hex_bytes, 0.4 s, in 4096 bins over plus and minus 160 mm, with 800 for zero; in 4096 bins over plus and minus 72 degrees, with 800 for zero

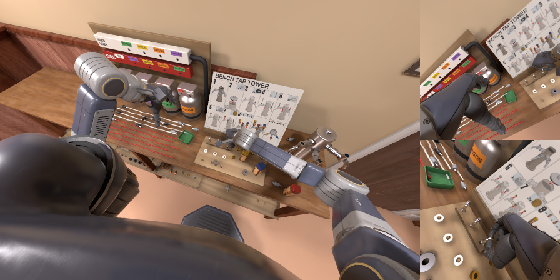R 105 664 397, 0 100 1, -18 -1 98, 0, tips 18 36 105, 19 54 107, 7 44 70, -10 40 62, -21 40 56. L -161 377 358, 0 100 0, -33 0 -94, 96, tips 15 12 123, 21 -106 124, 4 -106 125, -13 -107 122, -28 -104 102. Base. Camera 1508, 0 85 53, 100 0 0

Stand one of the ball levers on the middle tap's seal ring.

6FF75B4CB800800800FFF8008008007FF7F38028018017DC8018007EE7F97FD7E57FC7FF801800800800000800800800800800800800800800800800800800800800800800800
